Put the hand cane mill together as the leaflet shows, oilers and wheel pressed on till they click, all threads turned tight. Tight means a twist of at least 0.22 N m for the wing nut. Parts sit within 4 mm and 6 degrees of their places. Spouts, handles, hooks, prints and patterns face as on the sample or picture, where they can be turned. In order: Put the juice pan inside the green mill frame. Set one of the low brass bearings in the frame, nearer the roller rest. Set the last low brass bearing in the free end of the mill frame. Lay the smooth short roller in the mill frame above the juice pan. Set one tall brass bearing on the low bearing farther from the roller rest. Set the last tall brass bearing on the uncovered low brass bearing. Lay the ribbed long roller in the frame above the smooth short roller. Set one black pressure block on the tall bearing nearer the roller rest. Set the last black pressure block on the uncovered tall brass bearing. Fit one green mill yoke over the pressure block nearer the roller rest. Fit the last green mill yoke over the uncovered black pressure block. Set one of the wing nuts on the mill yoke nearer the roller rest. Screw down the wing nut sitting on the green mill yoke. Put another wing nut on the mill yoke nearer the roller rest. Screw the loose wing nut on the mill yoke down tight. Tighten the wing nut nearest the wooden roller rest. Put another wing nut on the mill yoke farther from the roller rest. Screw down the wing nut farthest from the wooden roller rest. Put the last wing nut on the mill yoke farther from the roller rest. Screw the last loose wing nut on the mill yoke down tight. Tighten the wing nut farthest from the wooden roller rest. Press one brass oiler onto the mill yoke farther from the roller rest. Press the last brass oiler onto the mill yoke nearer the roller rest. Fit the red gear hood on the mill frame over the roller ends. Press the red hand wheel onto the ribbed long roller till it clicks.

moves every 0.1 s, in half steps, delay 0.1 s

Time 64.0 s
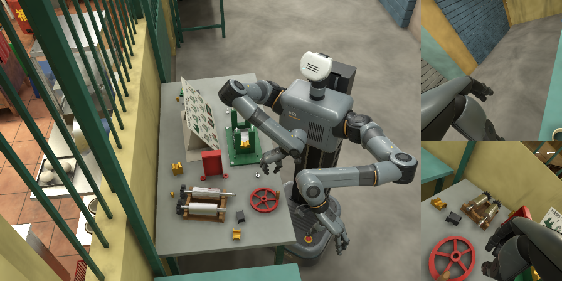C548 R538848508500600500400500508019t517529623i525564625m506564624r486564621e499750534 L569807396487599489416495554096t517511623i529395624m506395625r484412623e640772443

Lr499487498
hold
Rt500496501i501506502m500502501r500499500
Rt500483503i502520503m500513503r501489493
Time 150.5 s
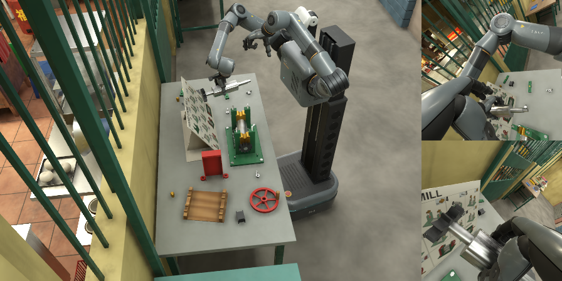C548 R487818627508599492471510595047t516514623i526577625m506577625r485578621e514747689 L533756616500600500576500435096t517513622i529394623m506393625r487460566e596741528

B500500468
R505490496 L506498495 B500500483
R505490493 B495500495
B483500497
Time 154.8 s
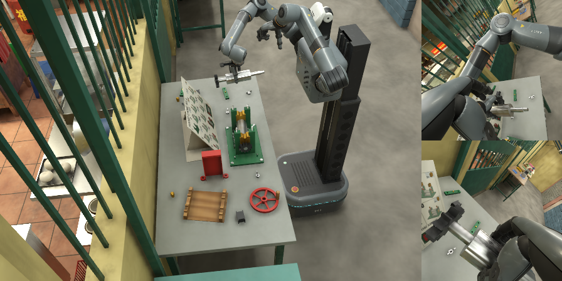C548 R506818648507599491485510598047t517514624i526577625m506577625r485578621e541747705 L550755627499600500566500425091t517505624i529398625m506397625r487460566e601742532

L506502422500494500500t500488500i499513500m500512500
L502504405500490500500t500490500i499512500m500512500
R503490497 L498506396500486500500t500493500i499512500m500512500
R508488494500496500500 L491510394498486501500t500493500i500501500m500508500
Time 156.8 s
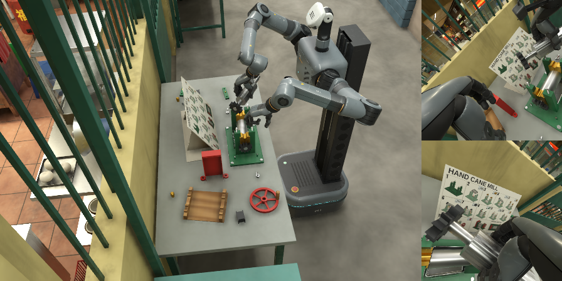C548 R516814602517598495414517547047t517514624i526577625m506577625r485578621e541747681 L526798532500600500594500467050t517486624i527420625m506420625r487460567e634775518

R490532456497466500500 L471576433500484500500
R489542465497464500500 L471576436498486501500
R490548475496464498500 L472578438498486501500
R490554488496466498500 L473578439500484503500
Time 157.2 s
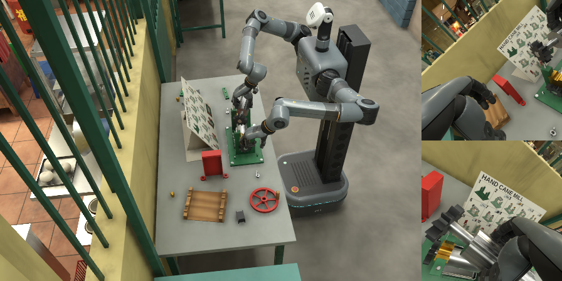C548 R514824593519598498404519522047t517514624i526577625m506577625r485578621e538753676 L519815516501600500597499478050t517486624i527420625m506420625r487460567e632774518

R490554498496468498500 L473580442500484503500
R494550502497472500500e486522511 L472580443498484501500
R495542504497478500500e489516509 L472582443498486501500
R498526504498488501500 L474584443500486503500
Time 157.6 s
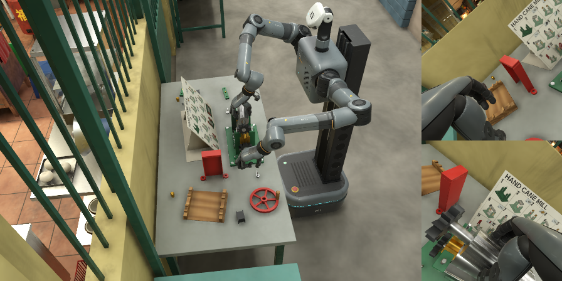C548 R512837592521598501402521499047t517514624i526577625m506577625r485578621e534759678 L513833503501600500599499489050t517486624i527420625m506420625r487460567e625773516

R501512504500494500500 L476586445500484503500
R501498502500498500500 L474586446500484500500
R501492502 L473586448500484500500e430504500
L474586449500484503500e424508502
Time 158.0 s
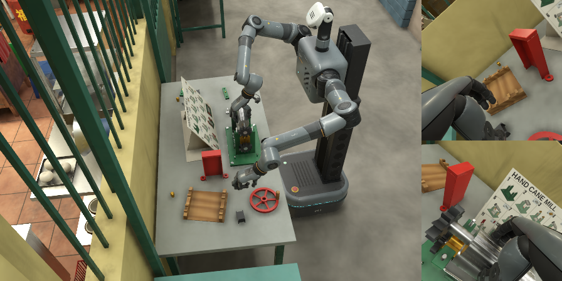C548 R512841592521598501402521494047t517514624i526577625m506577625r485578621e533762679 L507855489501600501600499502050t517486624i527420625m506420625r487460567e609773515

L474582449500486503500e426520504
L478580454498486501500
L478570461498488501500
L483550473498490501500
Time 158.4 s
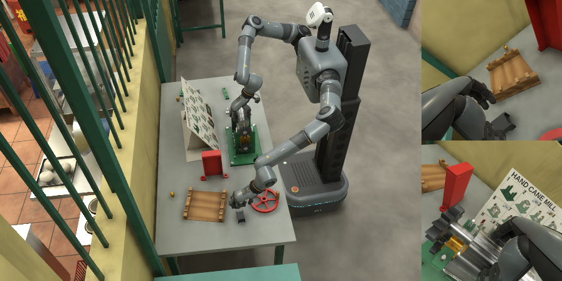C548 R512841592521598501402521495047t517514624i526577625m506577625r485578621e533761679 L502873478501600500599499512050t517486624i527420625m506420625r487460567e594780516

L492530484
L495512494500498503500
hold
hold
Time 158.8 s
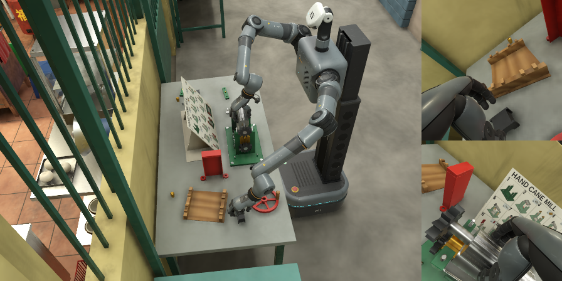C548 R512841592521598501402521495047t517514624i526577625m506577625r485578621e533761679 L500878476500600500599500515050t517486624i527420625m506420625r487460567e591784516

hold
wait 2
L504496502
R500490503 L504494502
hold
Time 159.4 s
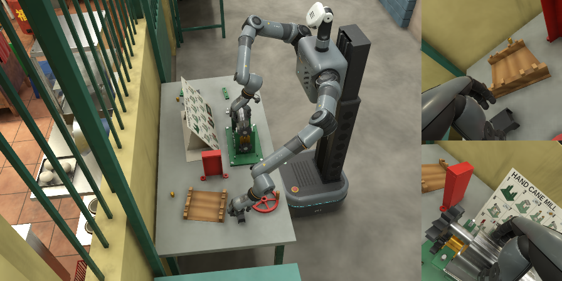C548 R512841592521598501402521495047t517514624i526577625m506577625r485578621e533761679 L500877476500600500599500514050t517486624i527420625m506420625r487460567e591783516

hold
hold
R503498500502500499500
R503506500503500497500
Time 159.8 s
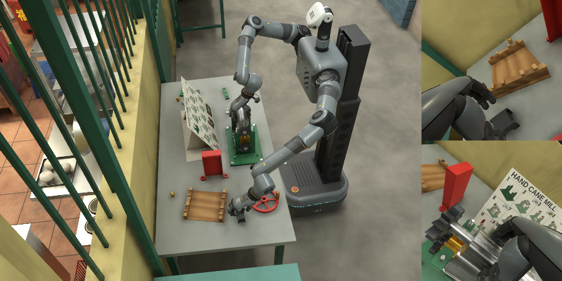C548 R512842592521598501402521495047t517514624i526577625m506577625r485578621e533762679 L500877476500600500599500514050t517486624i527420625m506420625r487460567e591783516

R503518500503498495500
R500524500503498495500
R500520500502498496500
R502510499
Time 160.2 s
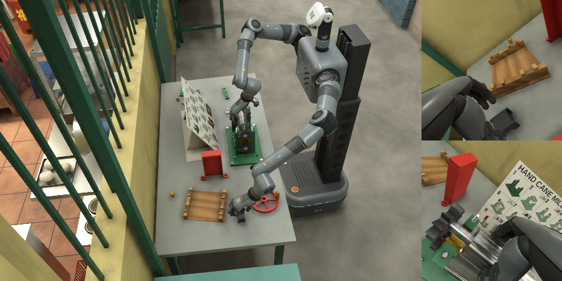C548 R512848592525597504403525494047t517514624i526577625m506577625r485578621e532766677 L500877476500600500599500514050t517486624i527420625m506420625r487460567e591783516

R503502500502500499500
R504498502
hold
R501492502
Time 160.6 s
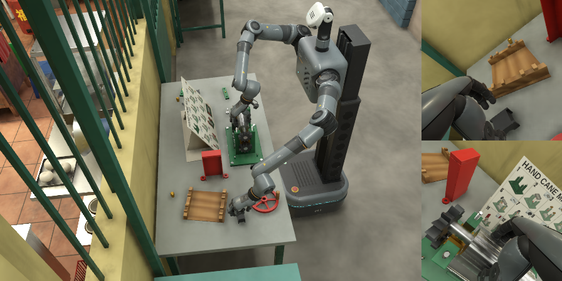C548 R512850592526597504404526494047t517514624i526577625m506577625r485578621e531767676 L500877476500600500599500514050t517486624i527420625m506420625r487460567e591783516

hold
hold
R501496502
R501504502
R501510502
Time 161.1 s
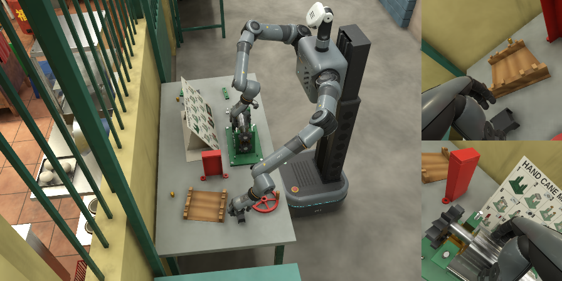C548 R512851592526597504404526494047t517514624i526577625m506577625r485578621e531767676 L500877476500600500599500514050t517486624i527420625m506420625r487460567e591783516

R501514502
R501514502
R503508500
R502502499
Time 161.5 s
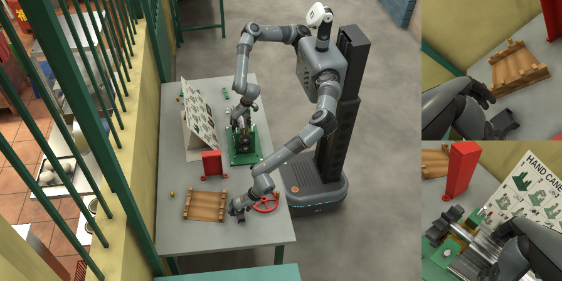C548 R512855592526597504404526494047t517514624i526577625m506577625r485578621e531770675 L500877476500600500599500514050t517486624i527420625m506420625r487460567e591783516

R501500502
hold
hold
hold
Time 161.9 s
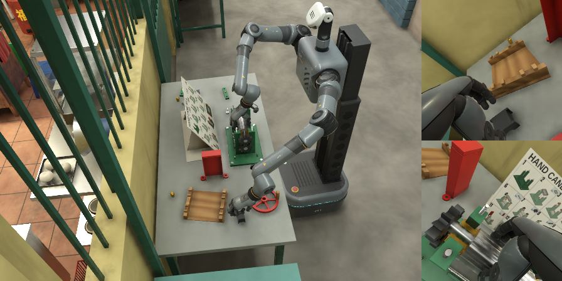C548 R512856592526597504404526494047t516514623i526577625m506577625r485578621e531770675 L500877476500600500599500514050t517486624i527420625m506420625r487460567e591783516

Rt504545485i498472492m500482494r500493499 L500510500
Rt503542487i498474493m500483494r499494499 L499522498499500498500
Rt503540489i498475494m500484495r499494499 L499532498
Rt503538490i499476494m500485495r499495499 L502534499
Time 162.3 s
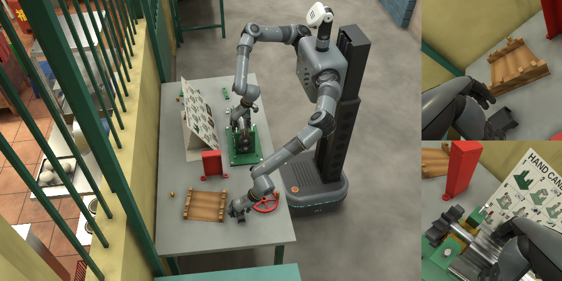C548 R512856592526597504404526494047t516513624i526577625m506577625r485578621e531770675 L500881476500600500599500514050t517486624i527420625m506420625r487460567e589786516

Rt503537490i499477494r499495499 L500528500
Rt503536491i499478495r499495499 L502518499
Ri499479495m500486496r499495500 L501508502
Rt503535492r499496500
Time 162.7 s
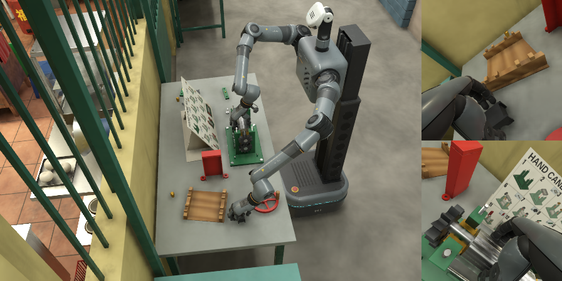C548 R512856592526597504404526494047t516513624i526577625m506577625r485578621e531770675 L500886476500600500599500514050t517486624i527420625m506420625r487460567e588789517

hold
R503502500t502527495i499484497m500490497r499496499 Lt500496500i500503500m500503500
Rt501509499i500495499m500496499r500499500 Lt500494500i500505500m500505500
Rt500499500i500501500m500501500r500501500 Lm500505500
Rt500499500i500501500m500501500r500502500 Lt500496500i500505500m500505500
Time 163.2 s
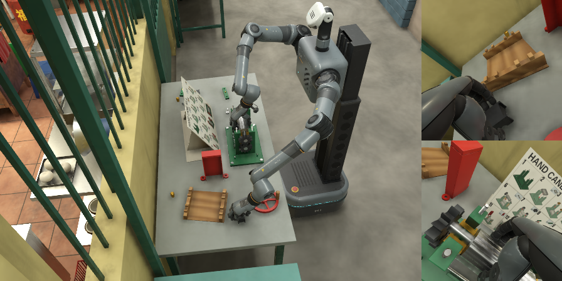C548 R512856592525597504404526494049t516512623i526577625m506578625r485579621e531770675 L500886476500600500599500514042t517482624i526423625m506424625r487460567e588789517

Rt500498500i500501500m500502500r500502500 Lt500496500i500505500m500505500
R503500500t500498500i500502500m500502500r500502500 Li500505500m500505500
Rt500495500i501505500m500505500r500505500 Lt500496500i500505500m500505500
Rt501493500i501511500m500510500r499510500 Lt500496500i499505500m500499500
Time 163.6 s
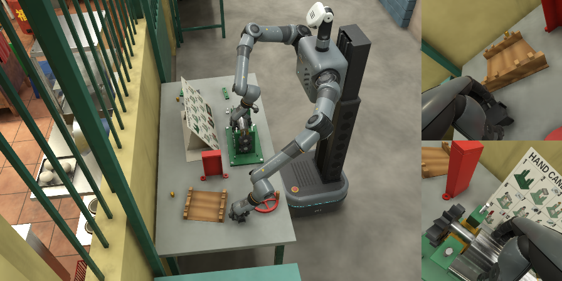C548 R512857592526597504404526494056t516509623i527581625m506581625r484582621e531770675 L500886476500600500599500514032t517478624i526429625m506430625r487460567e588789517

Rt501493500i501510500m500510500r499510500 Lt500499500i500501500m500501500
Rt501496500i501506500m500505500r500505500 Lt501488497i500506498m500507497r500500499
Rt500499500i500501500 Lt502476493i499512497m500513496r500500497
Rr500499500 Lt503468489i499516495m500515494
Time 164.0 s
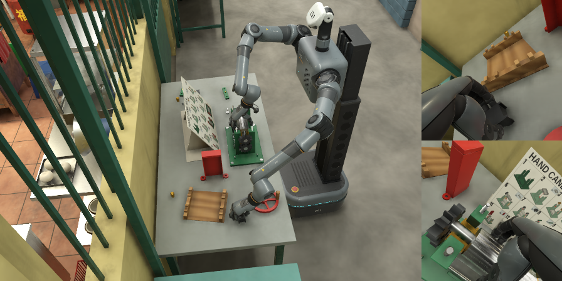C548 R512857592526597504404526494071t517503624i528590625m506590625r483591621e531770675 L500886476500600500599500514029t517477623i526431625m506431624r487460566e588789517

R500498500 Lt503470489r500500497
R500490500 L500492500500502500500t503469489i499517495m500516494r500500497
R501478502 L500482503500504500500t504469489r500500497
R501464504 L501464507500508500500r500500497
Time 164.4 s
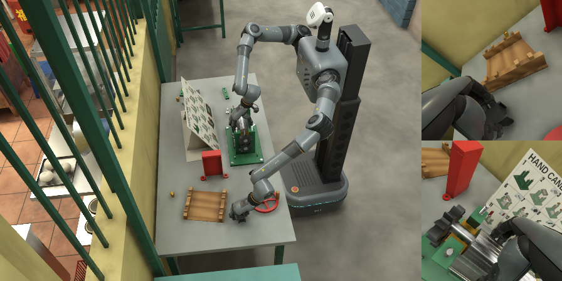C548 R512855592526597504404526494071t517503624i528590625m506590625r484590621e531769675 L500885476500600500599500513028t516475623i526431624m506431624r487459562e588789516

R499450508498500501500 L503444516500516500500e520472496
R495440522 L503424526498524501500r500499497e527462496
R492438540500500503500t500497500i500503500m500504500r500503500 L505414537500530500500
R484446560500500503500t500492500i501509500m500509500r499509500 L506414549500534500500
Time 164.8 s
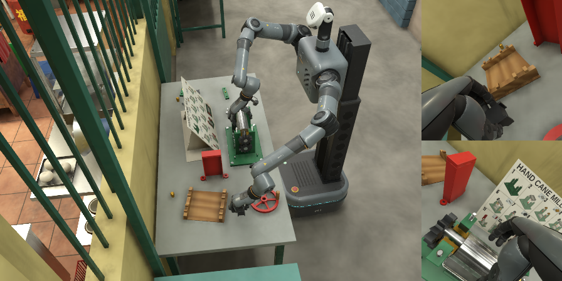C548 R511843597524597504403524494072t517502624i528591625m506591625r483591621e532763682 L501871481500600500600500497028t516475623i526431624m506431624r487459558e595782515

R475456577500502503500t500487499i501510500m500514499r499511500 L508418558500536500500r500499498
R468466588499502506500t500488498i501511498m500513499r499510500 L508422563500536500500
R465474593i501507498r499508500e516480585 L507424569502536499500
R462482596501500504500e519486583 L510430575502538499500
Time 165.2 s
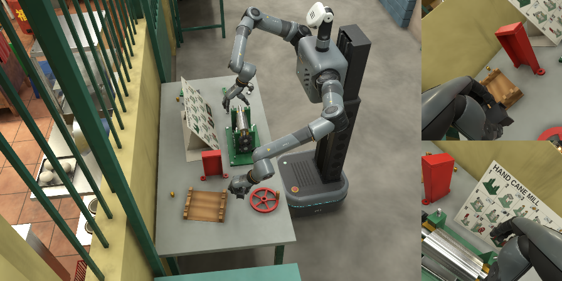C548 R504835615521598503402521495096t517489622i529604624m506606624r482604621e534758700 L503854494500600499595500470028t516476623i526431624m506431624r486458556e603776515

R461486594501500504500r500503500e520494582 L509434578500538500500
R459490595501502504500i500501500e522500580 L509438580500536500500
R456494595499502506500e525504578 L509442583502536499500
R456500595e528508572 L510446585502536499500
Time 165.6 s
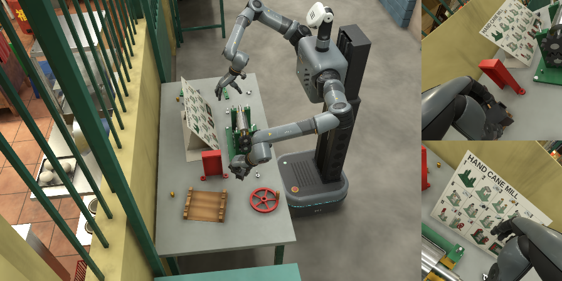C548 R495833635517599502402517495096t517488622i529606623m506607624r482607621e539757718 L505841511500600499583500445028t516476623i526431624m506431624r486458556e607773515

R455502594501502504500 L511448586502536499500
R454506592499502506500 L513452588502536499500
R454510592499500506500 L511456589500536500500
R453516590501500504500 L511460592500538500500
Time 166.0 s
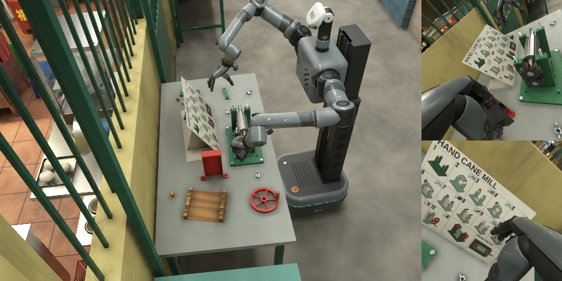C548 R485834655514599501401514496096t517488622i529606623m506607624r482607621e545761732 L507831530500600499565500424028t516476623i526431624m506431624r486458556e608771516

R450522590499502506500 L512464594502536499500
R450526587499502506500 L512468594502536499500e481488505
R450530585499502506500 L510472595500536500500e477486506
R451538582499502506500 L512478596500536500500e471492506
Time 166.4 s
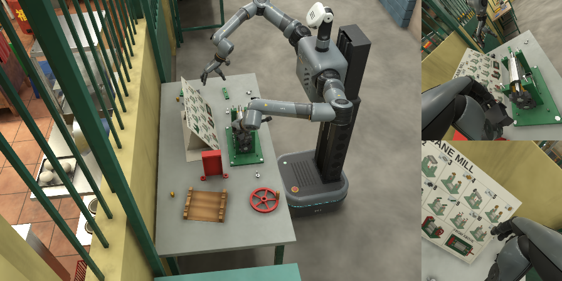C548 R474840674510599501401510497096t517488622i529606623m506607624r482607621e550766740 L509824550500600499542500409028t516476623i526431624m506431624r486458556e604769517

R451544579499502506500 L513490595502536499500e467494507
R450550575499502506500 L511504589502536499500e462498508
R449554570499500506500 L511518579500534500500e461498509
R450562562499500506500 L509530562500528500500e465502508
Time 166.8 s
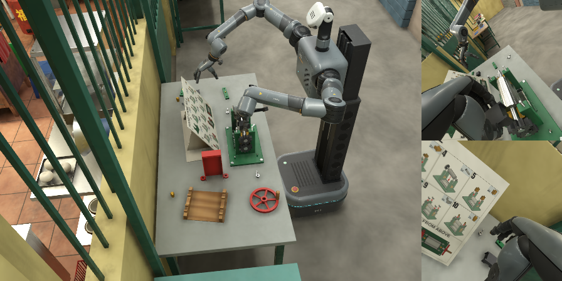C548 R464849689507600500400507498096t517488622i529606623m506607624r482607621e551770743 L512824568500600499519499402028t516475623i526431624m506431624r486458556e598769518

R452566558499502506500 L507532543503520500500e474504506
R454574551499502506500 L505528525503512500500
R456576544501500507500 L502518509500506500500
R461574534 L501508502
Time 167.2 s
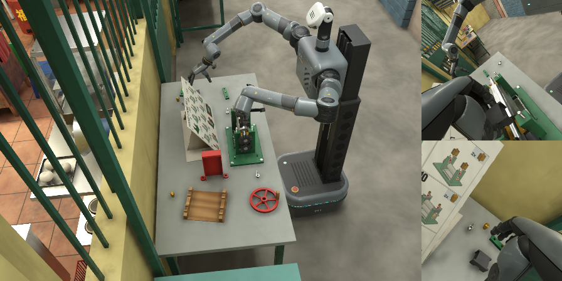C548 R453864701503600500400503498096t517488622i529606623m506607624r482607621e547778742 L513831576500600500506500400028t516475623i526431624m506431624r486458556e592769519

R467566527499502506500
R477548516
R486530509
R494512502
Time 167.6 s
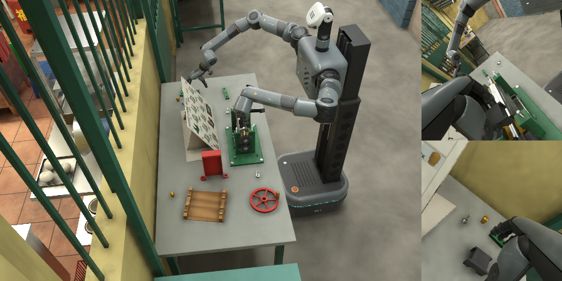C548 R446878706501600500400501499096t517488622i529606623m506607624r482607621e542788739 L513832576500600500505500400028t516476623i526431624m506431624r486458556e592770519

R498502501
hold
Lt505469488r500499500
hold
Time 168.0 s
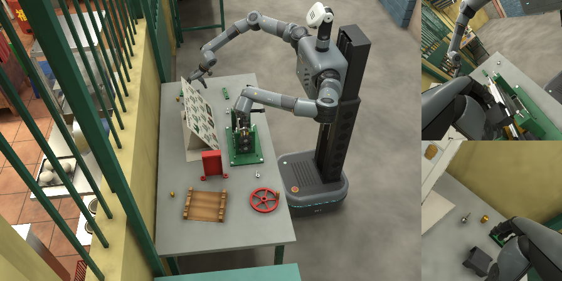C548 R446878706500600500400500499096t517488622i529606623m506607624r482607621e542788739 L513832576500600500506500400028t517475623i526431624m506431624r486457556e592770519

hold
R500500500 L500500500
R499502498
hold
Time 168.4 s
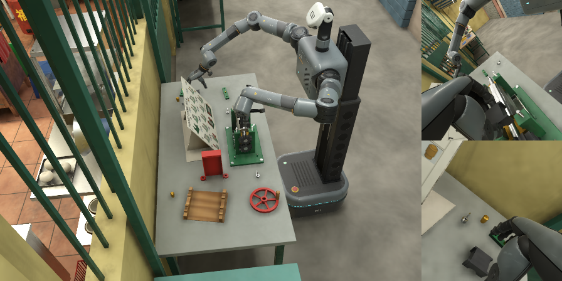C548 R446878706500600500400500499096t517488622i529606623m506607624r482607621e542788738 L513832576500600500506500400027t517475623i526431624m506431624r486457556e592770519

R502500499
hold
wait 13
L500506500
L500516500500502500500
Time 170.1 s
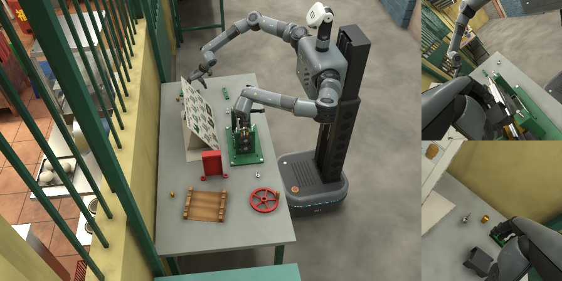C548 R446878706500600500400500499096t517488622i529606623m506607624r482607621e542788738 L513832576500600500506500400027t517475623i526431624m506431624r486457556e592770519

L500528497502504499500
L499534498
L500532500500502500500
L500522500500502500500
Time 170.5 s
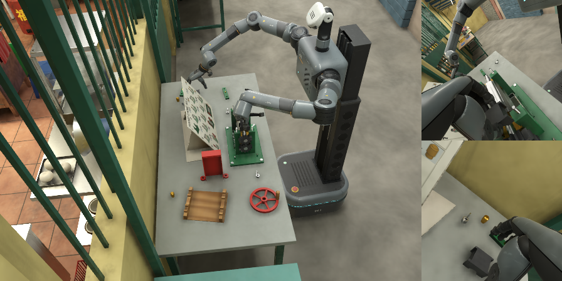C548 R446878706500600500400500499096t517488622i529606623m506607624r482607621e542788738 L513839576501600501504501400027t517475623i526431624m506431624r486457556e590772519

L503514500
L503506500
hold
L500498500
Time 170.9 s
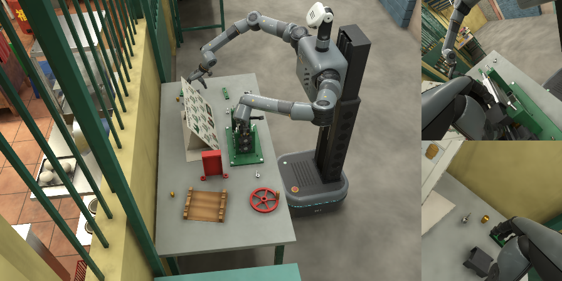C548 R446878706500600500400500499096t517488622i529606623m506607624r482607621e542788738 L513842576501600501503501400027t517475623i526431624m506431624r486457556e589773519

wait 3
Lt503469489m500515495
Rr500497500
Rr502475500
Rr505445484
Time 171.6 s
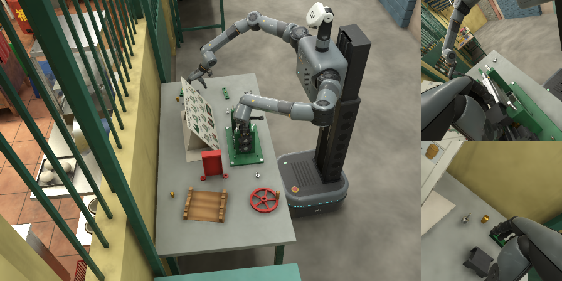C548 R446878706500600500400500499096t517488622i529606623m506607624r482604621e542788738 L513842576501600501503501400028t517475623i526431624m506431625r486457556e589773519

Rr504442459
Rr502463452
Rr500488466
hold
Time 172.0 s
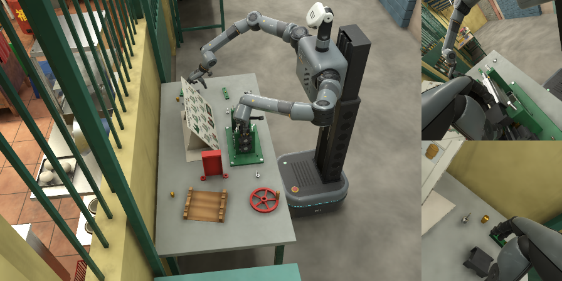C548 R446878706500600500400500499096t517488622i529606623m506607624r487542584e542788738 L513842576501600501503501400028t517475623i526431624m506431625r486457556e589773519

Rr500499494
Rr500500496
hold
hold
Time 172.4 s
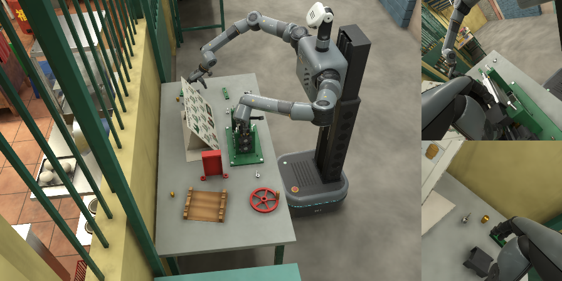C548 R446878706500600500400500499096t517488622i529606623m506607624r487540568e542788738 L513842576501600501503501400028t517475623i526431624m506431625r486457556e589773519

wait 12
Rt500511502i499491501m500494500 L500502500
Rt500517502i499486501m500489500 L500508500
R500500500t500517501i499486500m500487500 L500510500
R500502500t500513500i499488500m500487500 L500508500
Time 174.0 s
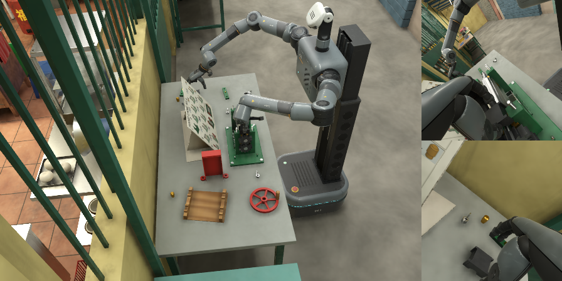C548 R446878706500600500400500499080t517500624i528594625m506599624r487540567e542788738 L513843576501600501503501400028t517475623i526431624m506431625r486457556e589773519

Ri499488500m500487500 L501504502
R500502500t500507500i499493500m500488500
R500504500i500495500m500495500 L502500499
Rt500501500i500499500
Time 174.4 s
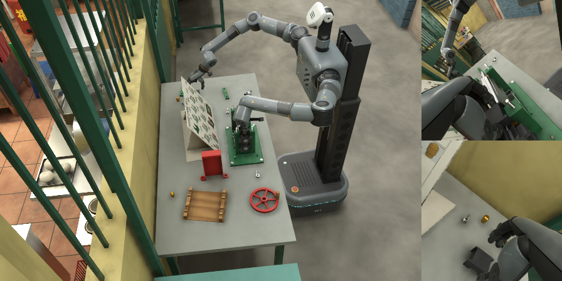C548 R446879706500600500400500499057t517510623i527582624m506584624r487540567e541789738 L513844576501600501503501400028t516475623i526431624m506431625r486457556e589773519

R500502500t500508500i500495500m500498500r500500499
R500502500t500501500i500499500r500500499
R502502499t500507500i500496500m500496500
R502502499t500498500i500501500m500499500r500500501
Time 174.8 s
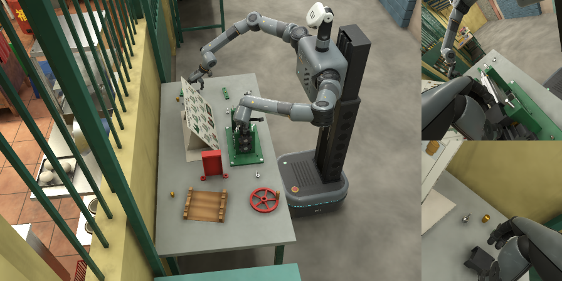C548 R445879706500600500400500499048t517516623i526579624m506581624r487540566e541789738 L513844576501600501503501400028t516475623i526431624m506431625r486457556e589773519

R500502500
R500502500
R500502500t500498500 Lt505469489m500516494
R500502500
